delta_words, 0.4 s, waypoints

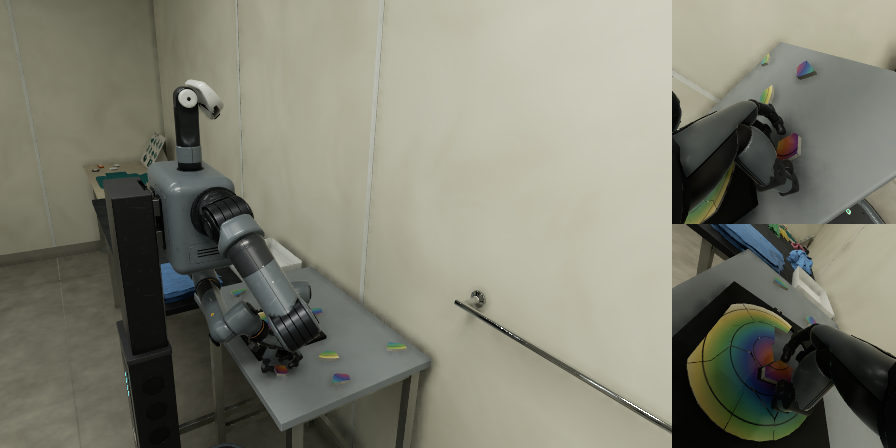R -133 833 1270, 2 100 7, -34 -6 94, 15, tips 17 25 108, 26 67 110, 6 45 63, -14 43 56. L -126 847 1073, 0 100 0, -88 0 -47, 24, tips 17 -18 107, 26 -74 109, 6 -43 74, -13 -40 67. Base. Camera 854, 1 34 94, 100 -4 0

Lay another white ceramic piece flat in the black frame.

R left 2 down 4 near 6 tipaway 0 close 15t504517492i499483491m500500501r500500500 L right 0 tipaway 0 open 1t500500500i500500499m500500500r500500500 B500500500
